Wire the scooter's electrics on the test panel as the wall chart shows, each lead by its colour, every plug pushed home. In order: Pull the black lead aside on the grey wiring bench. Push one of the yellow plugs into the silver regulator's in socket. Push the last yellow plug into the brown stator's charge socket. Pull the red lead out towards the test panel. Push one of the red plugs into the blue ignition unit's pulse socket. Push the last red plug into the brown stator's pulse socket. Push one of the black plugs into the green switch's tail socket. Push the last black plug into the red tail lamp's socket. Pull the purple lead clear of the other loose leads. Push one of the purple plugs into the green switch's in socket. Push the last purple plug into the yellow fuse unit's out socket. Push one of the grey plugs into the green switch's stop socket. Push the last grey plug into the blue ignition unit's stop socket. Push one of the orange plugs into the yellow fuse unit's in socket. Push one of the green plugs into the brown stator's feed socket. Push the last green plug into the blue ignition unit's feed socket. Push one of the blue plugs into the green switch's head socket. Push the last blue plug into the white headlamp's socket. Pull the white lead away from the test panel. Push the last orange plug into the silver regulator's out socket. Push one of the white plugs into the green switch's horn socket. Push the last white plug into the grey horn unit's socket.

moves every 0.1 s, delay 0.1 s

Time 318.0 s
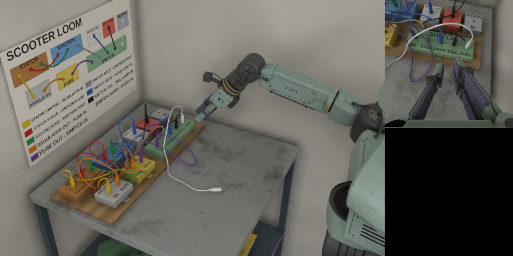C533 R507691556446581524532493595017e615662496

R503508460496491484500
R503508460495492484500
R503508458495492484500
R504508459496491484500
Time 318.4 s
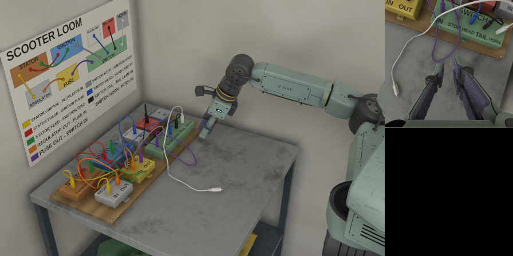C533 R508695538464592514518492598017e612654495

R503509457496491484500
R503510456495492484500
R503512455495492484500
R503515455496492485500
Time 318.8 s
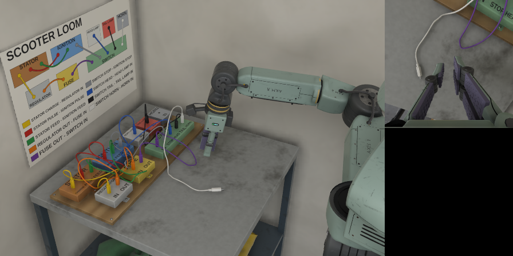C533 R510698520485599505504495600017e606648495

R503519463497494489500
R503522472498496493500
R502522484498498496500
R501519492
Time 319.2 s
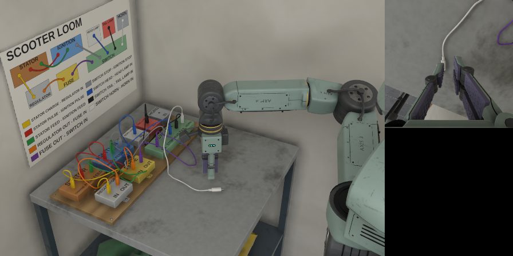C533 R512706504502600501494499600017e601646496

R500510498
hold
hold
R499506500
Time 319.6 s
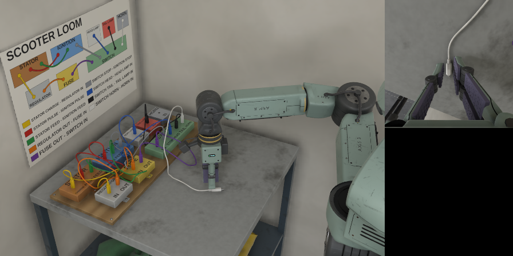C533 R512711502504600500494500600017e600648497

R499512500500501500500
R500513500
R500510500
R500507500
